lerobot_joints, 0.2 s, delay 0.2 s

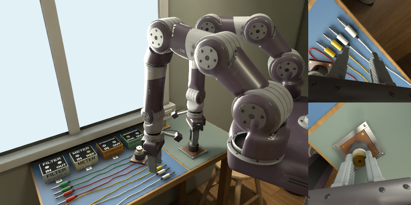R joints -12 41 36 102 -64 0 -147, 362 -124 62, 1 0 -100, 69 -73 1, 26. L joints -10 48 20 105 0 8 24, 402 131 81, -1 0 -100, -24 97 0, 44. Torso joints 791. Camera -7 712 675, 52 -74 -42, -83 -56 -3
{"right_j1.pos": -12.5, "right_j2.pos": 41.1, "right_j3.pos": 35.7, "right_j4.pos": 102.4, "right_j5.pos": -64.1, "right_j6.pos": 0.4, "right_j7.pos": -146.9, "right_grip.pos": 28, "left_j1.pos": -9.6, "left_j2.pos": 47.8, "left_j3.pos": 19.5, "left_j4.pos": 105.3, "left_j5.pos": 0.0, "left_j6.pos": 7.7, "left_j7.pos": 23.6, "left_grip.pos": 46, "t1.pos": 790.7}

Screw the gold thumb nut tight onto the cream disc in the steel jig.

{"right_j1.pos": -12.4, "right_j2.pos": 40.6, "right_j3.pos": 36.7, "right_j4.pos": 101.8, "right_j5.pos": -38.4, "right_j6.pos": 0.3, "right_j7.pos": -118.0, "right_grip.pos": 10, "left_j1.pos": -9.6, "left_j2.pos": 47.8, "left_j3.pos": 19.5, "left_j4.pos": 105.4, "left_j5.pos": 0.0, "left_j6.pos": 7.7, "left_j7.pos": 23.6, "left_grip.pos": 46, "t1.pos": 790.6}
